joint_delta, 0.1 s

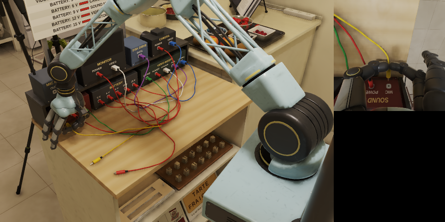R joints 9 52 26 90 -31 41 -49, 818 109 36, 8 2 -100, 18 98 3, 0, tips 0 -13 158, 30 94 177, 0 8 161, -30 94 176. Torso joints 493. Camera -56 687 832, 48 -66 -59, -81 -59 0

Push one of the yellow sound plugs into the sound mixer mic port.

R500504498498499496500500t500505497i500500500m500491495r500500500
